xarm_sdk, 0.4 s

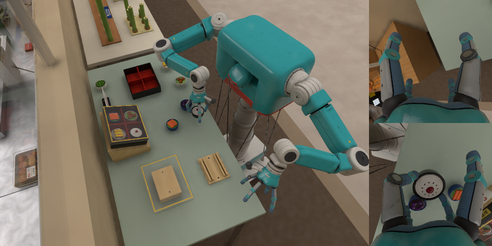R 339 -41 95, 12 12 -99, 89 -46 5, 60, tips 0 -38 123, 82 0 118, 0 36 123, -85 0 118. L 414 467 153, 57 16 -81, 5 -99 -16, 126, tips 0 73 123, 73 0 123, 0 -73 123, -73 0 123. Base. Camera 805 621 1107, -29 -51 -81, -84 54 -3
right.set_servo_cartesian([339.4, -41.1, 95.1, 176.8, -9.2, 63.2])
right.set_gripper_position(406)
right.move_thumb(0.0, -38.0, 123.0)
right.move_index(82.1, 0.0, 118.5)
right.move_middle(0.0, 35.5, 123.1)
right.move_ring(-84.9, 0.0, 117.5)
left.set_servo_cartesian([413.8, 467.3, 153.5, -169.1, -34.6, -3.2])
left.set_gripper_position(850)
left.move_thumb(0.0, 72.7, 123.1)
left.move_index(72.8, 0.0, 123.1)
left.move_middle(0.0, -72.8, 123.1)
left.move_ring(-72.8, 0.0, 123.1)
base.move(0.0, 0.0, 0.0)

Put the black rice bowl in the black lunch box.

right.set_servo_cartesian([359.3, -123.5, 132.6, 177.2, -9.2, 53.1])
right.set_gripper_position(308)
right.move_thumb(0.0, -27.3, 120.5)
right.move_index(75.8, 0.0, 121.6)
right.move_middle(0.0, 20.3, 119.2)
right.move_ring(-80.6, 0.0, 119.8)
left.set_servo_cartesian([413.5, 466.6, 153.9, -169.0, -34.6, -3.2])
